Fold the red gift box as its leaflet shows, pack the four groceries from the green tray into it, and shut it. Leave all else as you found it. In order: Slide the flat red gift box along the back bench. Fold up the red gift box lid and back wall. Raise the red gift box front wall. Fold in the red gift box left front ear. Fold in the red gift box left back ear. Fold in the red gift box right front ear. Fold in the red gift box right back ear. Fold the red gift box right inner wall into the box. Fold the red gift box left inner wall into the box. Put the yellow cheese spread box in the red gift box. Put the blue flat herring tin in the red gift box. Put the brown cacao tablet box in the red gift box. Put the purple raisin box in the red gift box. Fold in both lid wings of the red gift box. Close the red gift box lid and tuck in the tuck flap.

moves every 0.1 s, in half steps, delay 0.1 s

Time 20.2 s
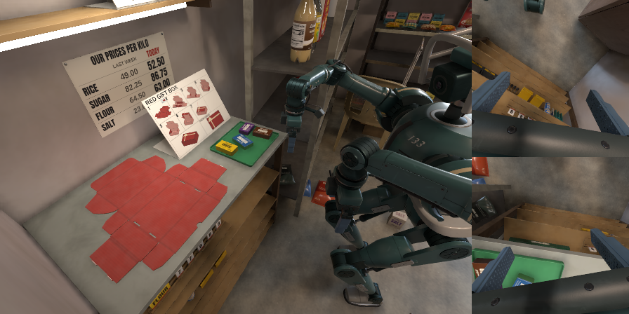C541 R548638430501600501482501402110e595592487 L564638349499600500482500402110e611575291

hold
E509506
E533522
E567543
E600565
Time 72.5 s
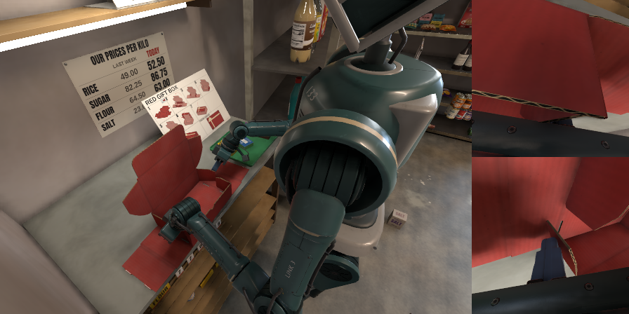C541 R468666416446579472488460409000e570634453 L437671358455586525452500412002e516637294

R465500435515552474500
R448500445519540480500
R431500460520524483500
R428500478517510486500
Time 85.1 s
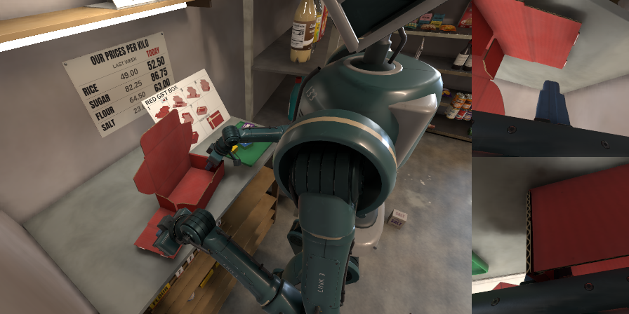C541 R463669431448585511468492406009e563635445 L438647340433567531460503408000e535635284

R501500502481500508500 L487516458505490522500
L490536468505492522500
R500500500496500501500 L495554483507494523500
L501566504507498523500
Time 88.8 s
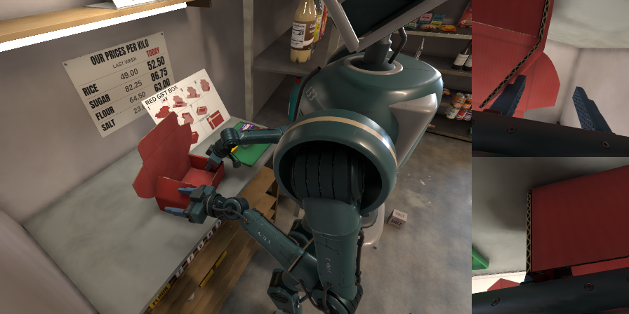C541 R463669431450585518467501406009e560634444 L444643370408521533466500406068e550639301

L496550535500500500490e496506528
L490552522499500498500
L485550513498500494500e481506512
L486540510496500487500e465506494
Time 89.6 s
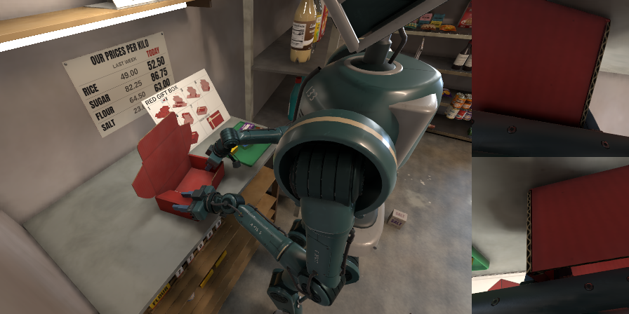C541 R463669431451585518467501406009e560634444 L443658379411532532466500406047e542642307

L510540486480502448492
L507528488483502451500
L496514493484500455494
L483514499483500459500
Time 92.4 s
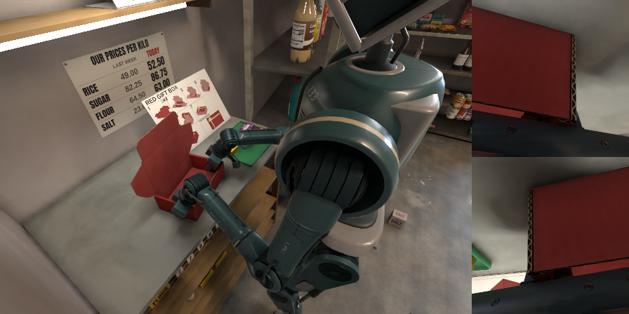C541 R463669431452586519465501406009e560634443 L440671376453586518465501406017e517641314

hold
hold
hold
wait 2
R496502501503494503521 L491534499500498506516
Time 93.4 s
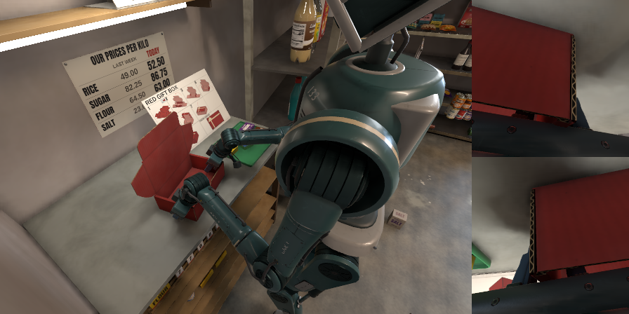C541 R463669431451585519467502406030e560635444 L440671376453586518465500406030e517641314

hold
R494482500 L493512498
R492444502 L495470497e497500490
R494414508499500498500 L497426497
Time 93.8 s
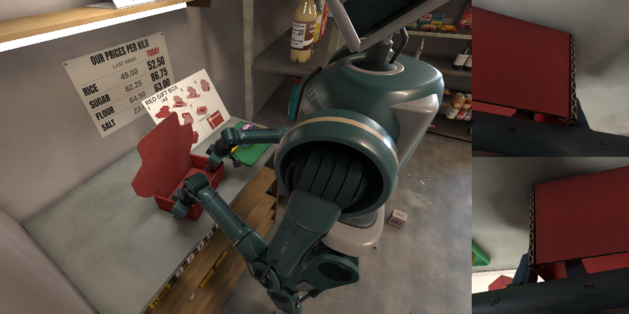C541 R463668431450585519467502406030e560635444 L440671376453587517465500406030e517641314

R503408516496502495500 L501394496
R517428541493504485500 L501398483504510507526
R536456575487504473500 L493412464505526509500
R553478599485508465500e498472555 L485424446505538511500
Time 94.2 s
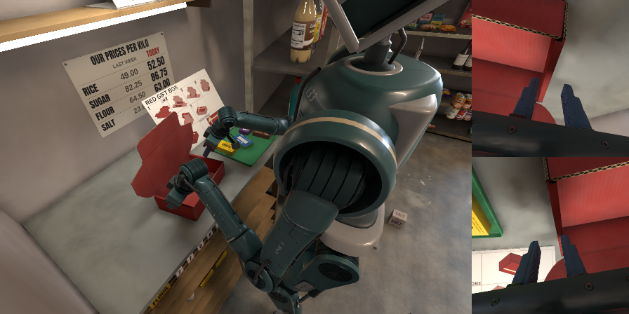C541 R465650437457588517466501406030e555631447 L440651373451584521461501408038e513640314

R564488606483512465500 L481432439508548512500
R573498601487520471540 L471434453510552512500
R583512587490532482540 L458438477510554512500
R569516560495530491540 L444442507512554513500
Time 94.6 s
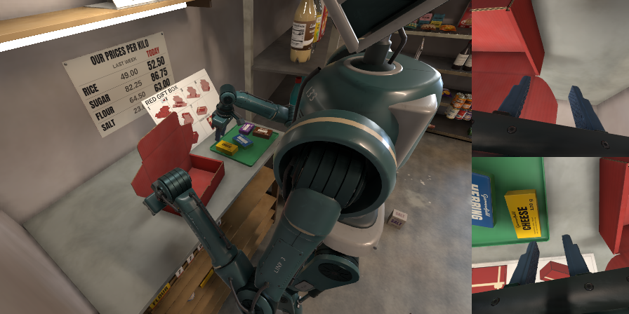C541 R478648458479597510456500410039e556626458 L435636363455578543432501427056e507636298

R536510529499516496533 L433444527514552512500
R509504508 L443454526513540509500
L471478515507520504500
hold
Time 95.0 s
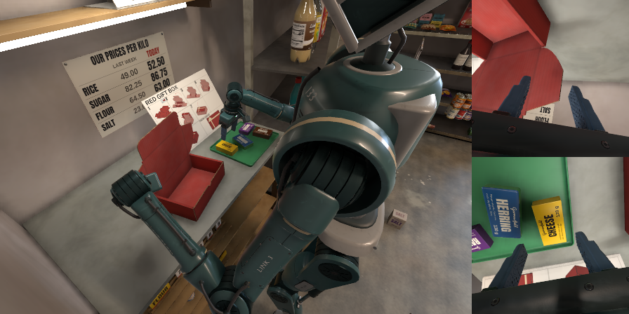C541 R485650464482598511447500415070e563628460 L424626366466572561413500451056e494628296

hold
L500502500
R496518501500502500500
R494550502500504500500
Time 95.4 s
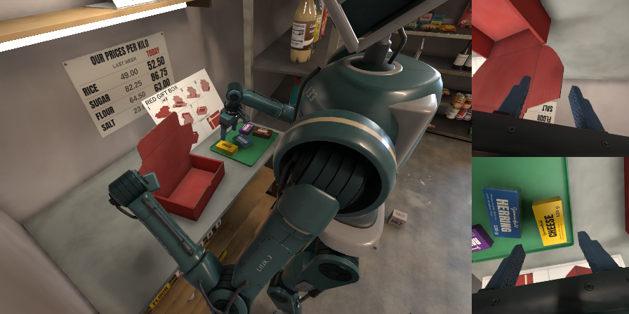C541 R485650464482598511447500415076e563628460 L423626367467571562412500453056e493628296

R492570502500504500500
R491568505500504500500
R491558505
R491552505
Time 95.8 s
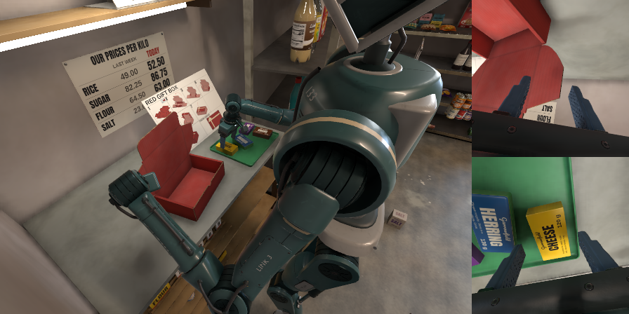C541 R484663465483598512444500417076e565630458 L423626367467571562412500453056e493628296

R495538504
R499520502
hold
hold
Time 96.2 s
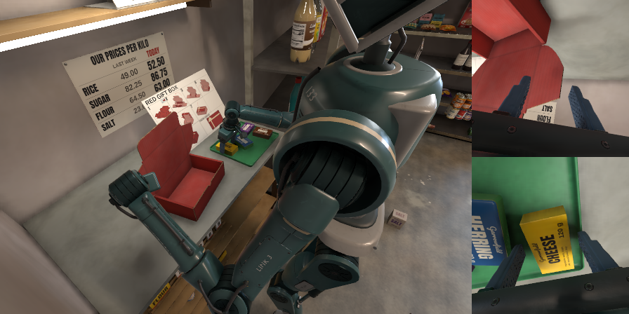C541 R483669465483598512444500417076e565631456 L423626367467571562412500453056e493628296

R500500500500500500460
R500500500500500500460
R500500500500500500460
R500498500500500500460
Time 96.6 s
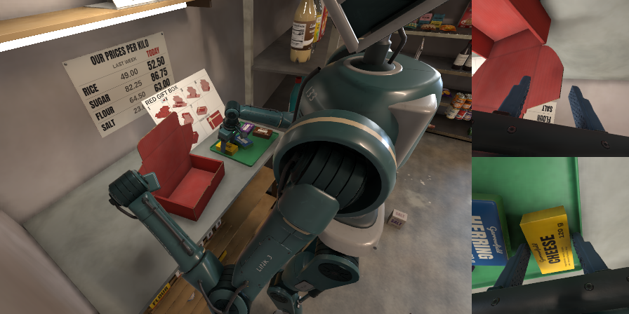C541 R483669465483598512444500417057e565631456 L423626367467571562412500453056e493628296

R500500500500500500460
R500500500500500500490
R500500500500500500490
R500500500500500500490
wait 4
R503456497
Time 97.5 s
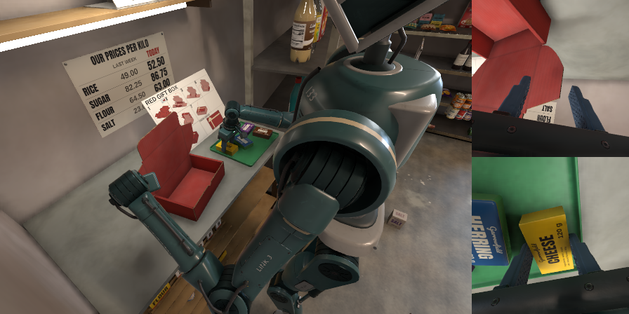C541 R483669465483598512444500417051e565631456 L423626367467571562412500453056e493628296

R504412493
R495392483500492500500
R479406467500484500500
R453436435500476500500
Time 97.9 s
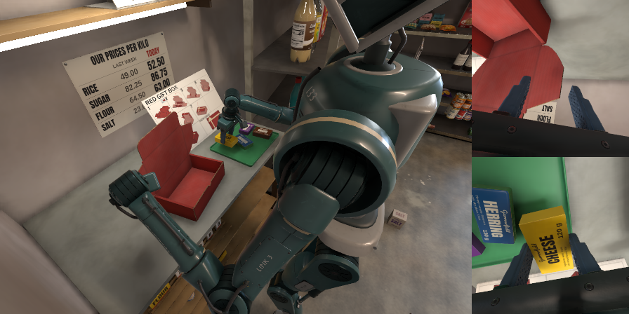C541 R482653463483598511447500415051e563629458 L423626367467571562412500453056e493628296

R435468403500474500500
R430488381500480500500
R436496380
R438498375500496500500
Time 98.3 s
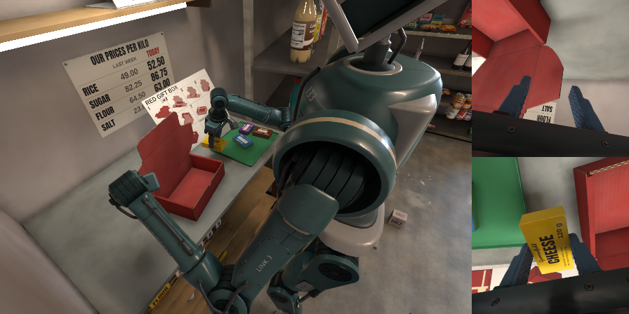C541 R470647443481598509460500408051e549625452 L423626367467571562412500453056e493628296

R440500372
R440500372
R440500374499498502500
R443502375e445458429
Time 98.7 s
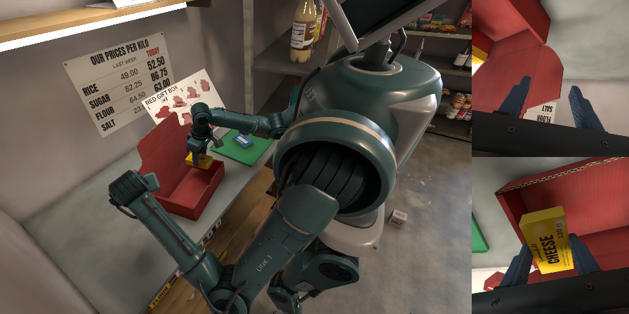C541 R457647416482598509461501408051e535621436 L423626367467571562412500453056e493628296

R445508383500498500500e444444448
R460532416e461454468
R477560453
R492584481
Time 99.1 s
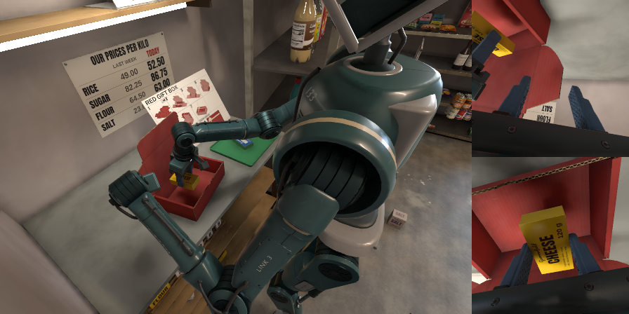C541 R447651396482598509462502407051e524611424 L423626367467571562412500453056e493628296

R498592494
R501576502
R501552502
R500524500
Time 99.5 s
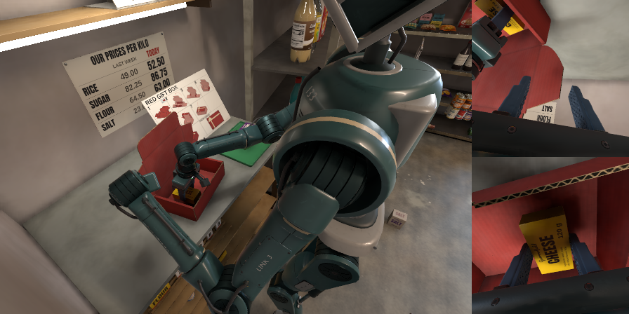C541 R446668394481598509462501407051e525613420 L423626367467571562412500453056e493628296

hold
R502502501500500500500
hold
hold
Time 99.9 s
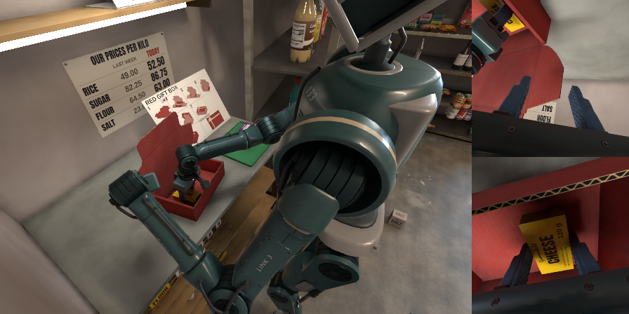C541 R446669394481598508462500407051e526614420 L423626367467571562412500453056e493628296

R501504502500500500513
hold
hold
hold
